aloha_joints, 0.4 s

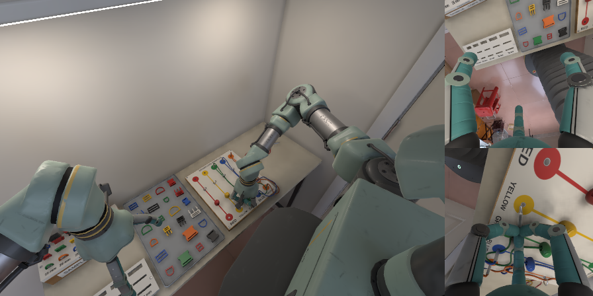R joints 85 48 -123 127 -138 75 -100, 348 -231 778, 0 0 -100, 97 -26 0, 0, tips 0 -7 134, 6 5 134, -7 4 134. L joints 111 42 -93 120 -108 112 -48, 405 171 1070, 0 0 -100, 0 -100 0, 142, tips 0 82 147, 71 -41 147, -71 -41 147. Torso joints 366. Base. Camera 159 149 1537, 43 -54 -73, -78 -62 -1
[1.932, 0.727, -1.628, 2.091, -1.882, 1.948, -0.845, 1.00, 0.000, 0.082, 0.147, 0.071, -0.041, 0.147, -0.071, -0.041, 0.147, 1.488, 0.838, -2.151, 2.215, -2.410, 1.310, -1.738, 0.00, 0.000, -0.007, 0.134, 0.006, 0.005, 0.134, -0.007, 0.004, 0.134, 0.366, 0.000, 0.000, 0.000]

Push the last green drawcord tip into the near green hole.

[1.932, 0.727, -1.627, 2.093, -1.882, 1.948, -0.844, 1.00, 0.000, 0.082, 0.147, 0.071, -0.041, 0.147, -0.071, -0.041, 0.147, 1.557, 0.871, -2.136, 2.272, -2.363, 1.346, -1.755, 0.00, 0.000, -0.003, 0.131, 0.001, 0.001, 0.130, -0.002, 0.001, 0.130, 0.366, 0.000, 0.000, 0.000]
